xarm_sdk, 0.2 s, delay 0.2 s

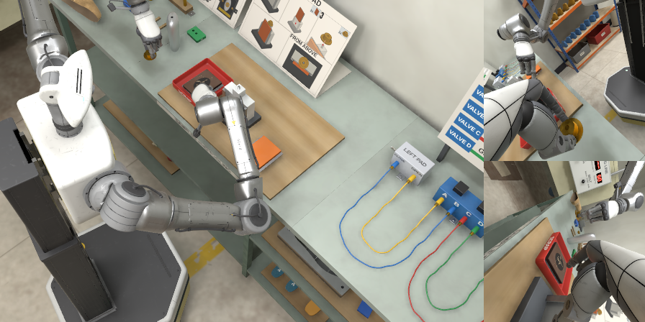R 526 107 100, 57 15 -81, -17 98 6, 71, tips 9 -8 134, 16 110 135, 7 47 80, -11 43 71. L 436 402 114, 0 0 -100, -2 100 0, 13, tips 15 -29 134, 16 -69 136, 7 -48 68, -11 -47 60. Base. Camera -17 -951 1677, 28 44 -85, 86 -51 2
right.set_servo_cartesian([526.1, 107.3, 99.6, 176.0, 36.2, -172.4])
right.set_gripper_position(582)
right.move_thumb(9.0, -8.3, 133.6)
right.move_index(16.3, 110.4, 134.8)
right.move_middle(6.5, 47.3, 80.2)
right.move_ring(-10.6, 43.3, 71.2)
left.set_servo_cartesian([436.0, 402.2, 114.2, -179.9, 0.2, -178.7])
left.set_gripper_position(107)
left.move_thumb(15.1, -29.2, 133.8)
left.move_index(16.3, -68.5, 135.7)
left.move_middle(6.9, -48.4, 67.7)
left.move_ring(-10.8, -46.8, 60.2)
base.move(0.0, 0.0, 0.0)

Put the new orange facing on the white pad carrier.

right.set_servo_cartesian([549.5, 7.4, 98.8, 176.5, 35.9, -172.1])
right.move_thumb(9.4, -8.5, 133.8)
right.move_index(16.3, 110.7, 134.8)
right.move_middle(6.6, 47.3, 80.3)
right.move_ring(-10.6, 43.0, 71.4)
left.set_servo_cartesian([435.9, 402.2, 114.6, -180.0, 0.2, -178.7])
left.set_gripper_position(0)
left.move_thumb(13.1, -49.2, 127.8)
left.move_index(19.5, -48.5, 128.8)
left.move_middle(6.8, -48.2, 67.5)
left.move_ring(-10.8, -46.9, 60.2)
base.move(0.0, 0.1, 0.0)
